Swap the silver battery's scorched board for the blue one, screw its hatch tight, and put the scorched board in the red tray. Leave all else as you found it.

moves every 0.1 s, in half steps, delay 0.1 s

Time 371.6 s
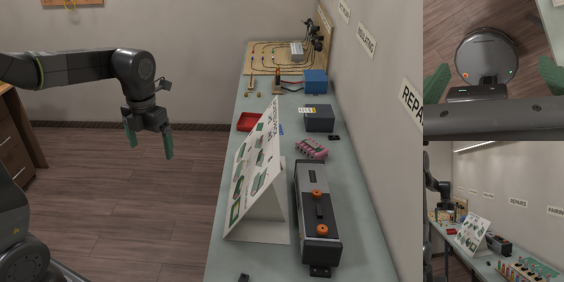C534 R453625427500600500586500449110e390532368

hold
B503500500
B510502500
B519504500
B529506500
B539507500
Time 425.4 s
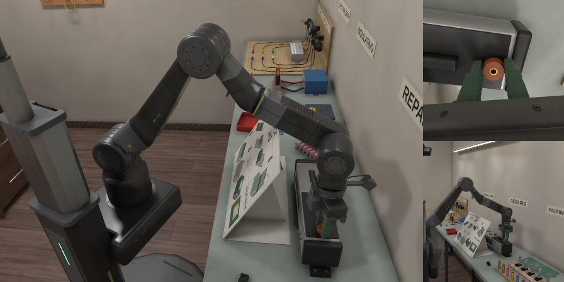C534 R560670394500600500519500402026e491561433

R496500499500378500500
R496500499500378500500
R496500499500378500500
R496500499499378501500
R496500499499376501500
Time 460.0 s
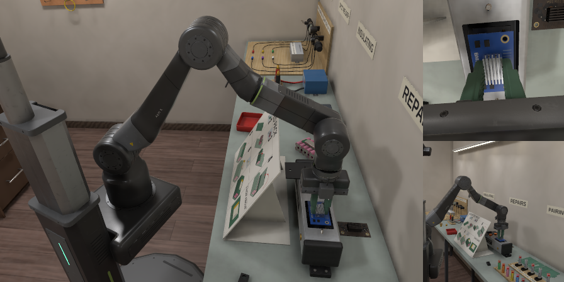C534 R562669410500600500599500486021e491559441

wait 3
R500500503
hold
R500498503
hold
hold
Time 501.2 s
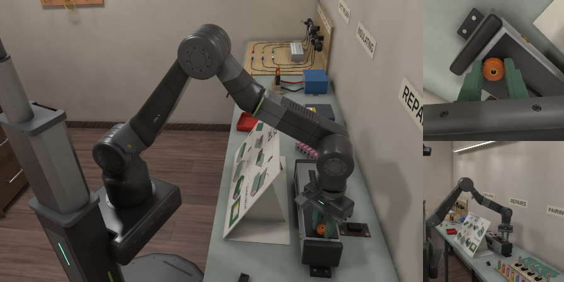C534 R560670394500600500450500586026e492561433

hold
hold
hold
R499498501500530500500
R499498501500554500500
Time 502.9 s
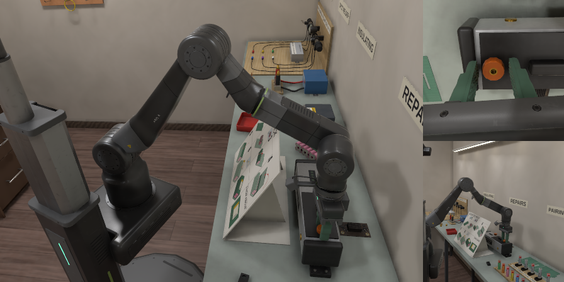C534 R560670394500600500507500600038e492561433

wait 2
R497492500500482500500
R497482500500460500500
R499470501500432500500
R501466504500410500503
R504472521500396500500
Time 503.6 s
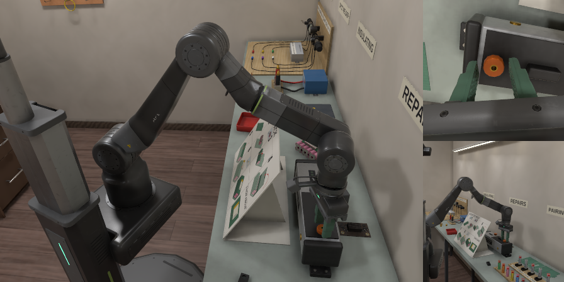C534 R559667394500600500480500598038e490560433

R510484538500390500500
R512492552500386500500
R517498560500386500500
R517498562500386500500
R515500561500386500500
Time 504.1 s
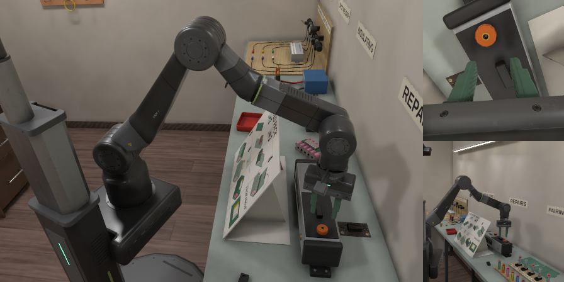C534 R563663404500600500407500536041e490558439

R515500561500386500500
R515500561500386500500
R515498561500384500500
R515498561501384501500
R515498561501386501500
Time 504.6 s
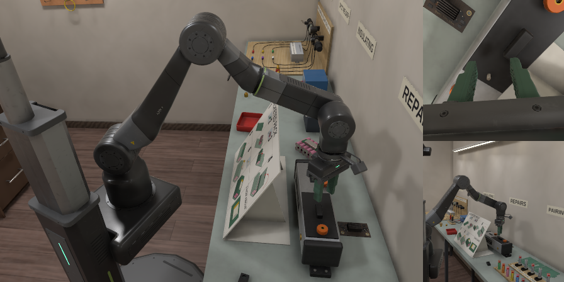C534 R567663420500600499423500437041e491558447

R514500559500388500500
R514498557501394499500
R512498552500402500500
R510498538500424500500
R504498527500448500500
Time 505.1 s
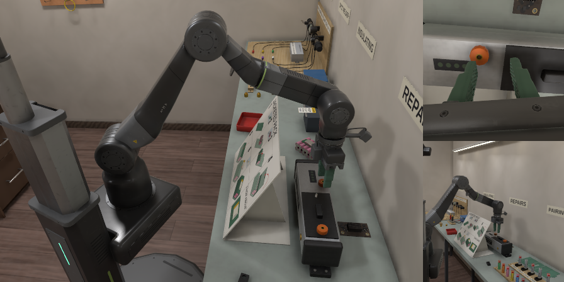C534 R572663435500600500511500401041e493559454

R501498513500474500500
hold
hold
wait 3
R496498499
hold
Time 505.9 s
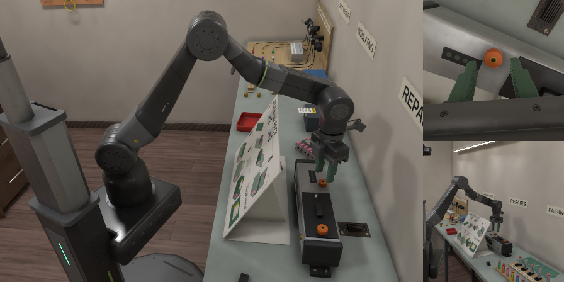C534 R573663439500600499534500406041e493559456

hold
hold
R499514501
R499530501
R500536500
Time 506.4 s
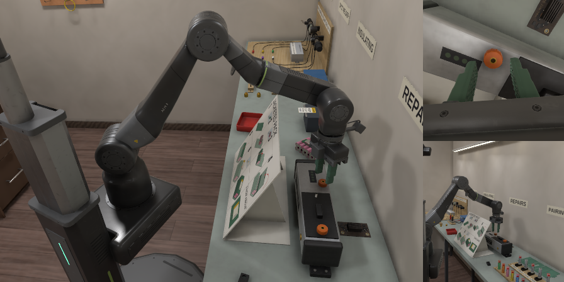C534 R572665439500600499534500406041e493560456

R499530499
R497520500
R497508500
R499502501
hold
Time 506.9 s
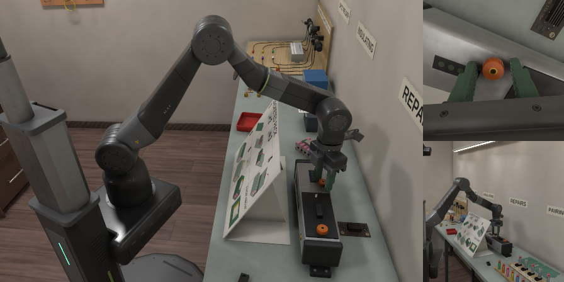C534 R572671439500600499534500406041e496562456

R497498500501500499460
R497498500
R497498500500500500500
hold
hold
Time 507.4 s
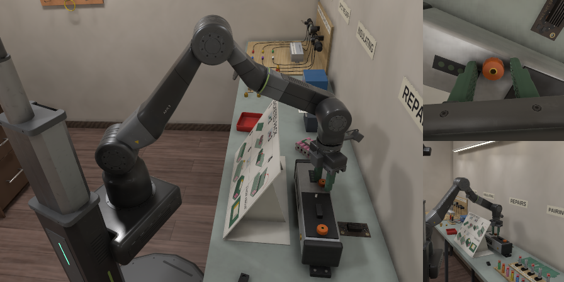C534 R572671439500600500534500406033e496562455

hold
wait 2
R499494499500484500500
R499488499500466500500
R497478500500444500500
R499472501500426500500
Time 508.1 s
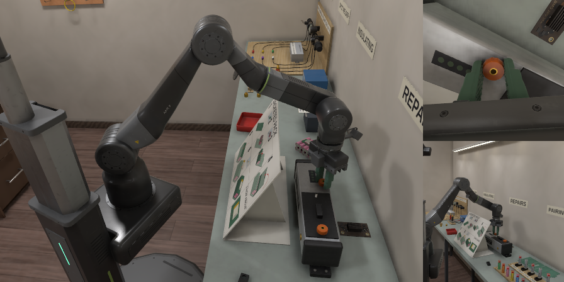C534 R573670438500600500545500411025e496562455

R499468501500410500500
R496470496500402500500
R489478486500400500500
R480490474500400500500
R476496467500398500500
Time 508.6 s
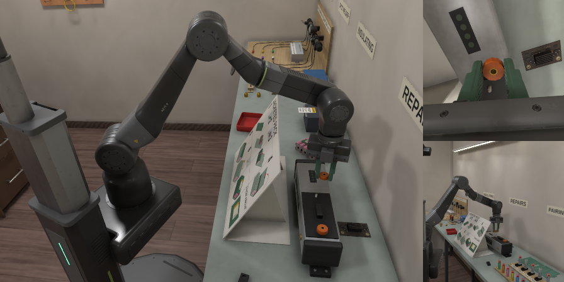C534 R572664437500600500596500471025e493559455

R476498464500398500500
R475500466500398500500
R476500467500400500500
R480500474500408500500
R487504484500422500500
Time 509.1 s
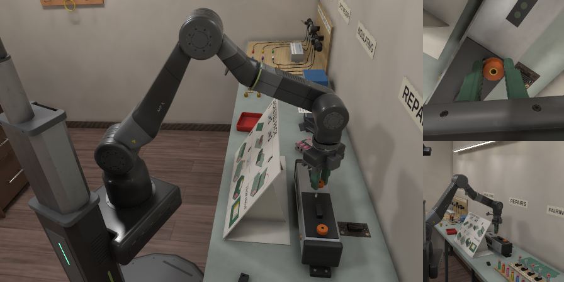C534 R566663429500600500581500559025e490556451

R493512493500446500500
R497518497500470500500
R497514500500486500500
hold
hold
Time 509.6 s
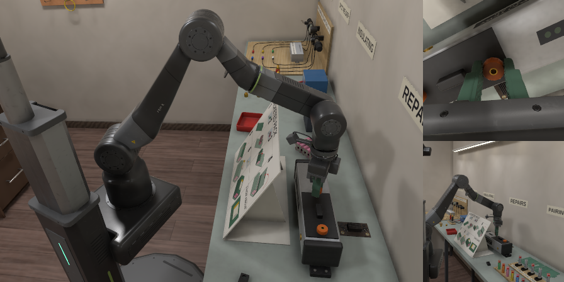C534 R564667426500600500548500588025e490557449

hold
R499502501
R500508500
R500512500
R499512501500508500500
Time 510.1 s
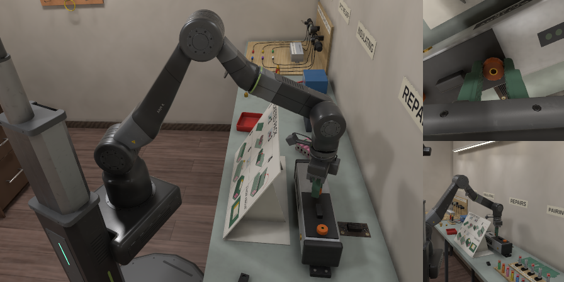C534 R564668426500600500548500588025e491557449

R497508500500550500500
R499502499499594499500
R499500499499618499500
R499500499499622499500
R497500500499622499500
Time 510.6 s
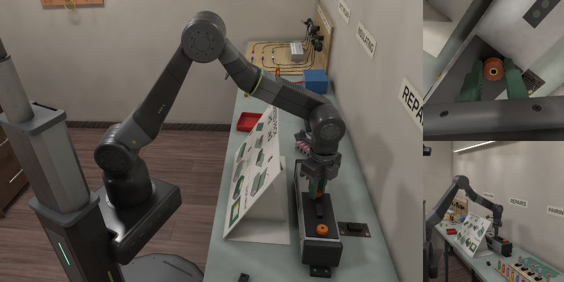C534 R564669427500600500588500548025e491558449

R497500500499622499500
R497500500500622500500
R497500500500622500500
R497500500499624501500
R497500500499624501500
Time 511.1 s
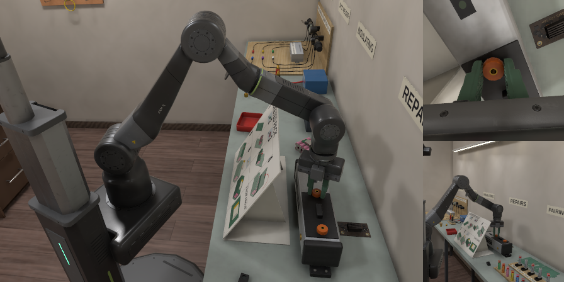C534 R564669427500600500582500442025e491558449

R497500500500622500500
R497500500500622500500
R497500500500622500500
R497500500500622500500
R497500500500622500500
